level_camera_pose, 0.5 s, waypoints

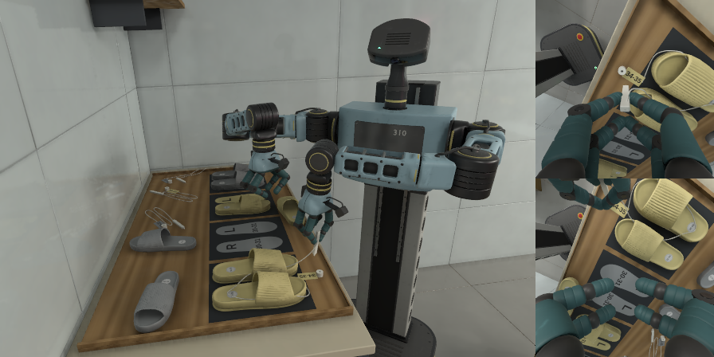R -15 402 887, 2 100 -3, -78 0 -62, 22, tips 19 -19 109, 19 19 109, -19 19 109, -19 -19 109. L 100 474 801, -8 99 10, -78 0 -62, 3, tips 19 10 130, 19 -9 131, -19 -4 130, -19 5 130. Base. Camera 599, -1 37 93, 100 3 0
R496600472502600497422500438022t500500500i500500500m500500500r500500500 L525618450492599510422500438003t500500500i500500500m500500500r500500500 B500500500

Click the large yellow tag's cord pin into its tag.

R496600472500600500422500438022i500501500 L525619452500600501422500438000t500478488i500535475m500531476r500469477
